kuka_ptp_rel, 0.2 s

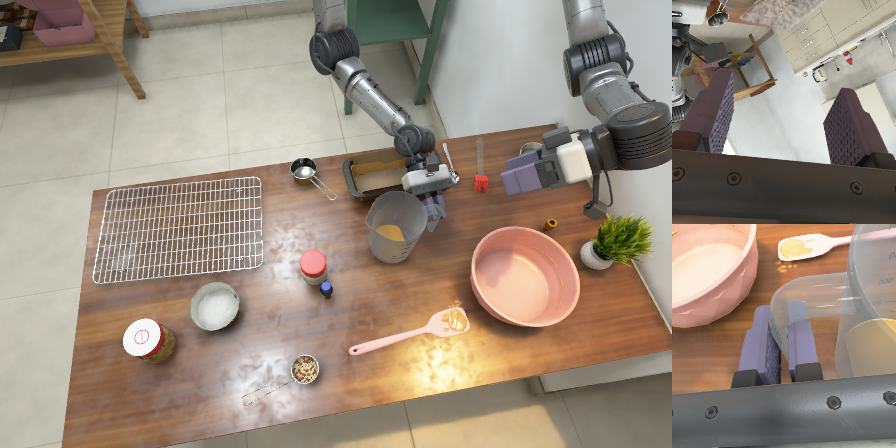R joints 21 -6 -44 72 -32 -29 -137, 584 114 117, 86 38 -34, 41 -91 4, 10. L joints 46 24 -18 79 83 -92 79, 623 193 346, 10 -80 -59, 76 -33 57, 70. Torso joints 438. Base. Camera 1028 -41 896, -45 -7 -89, -14 99 -1

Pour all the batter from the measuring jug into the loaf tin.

R: PTP_REL {A1 -0.02, A2 -0.83, A3 0.72, A4 -2.84, A5 -3.43, A6 1.95, A7 2.89}
R: GRIP(0.0)
L: PTP_REL {A1 0.17, A2 -0.02, A3 -0.01, A4 -0.04, A5 0.02, A6 -0.06, A7 0.08}
SET_torso({t1 -1.2})
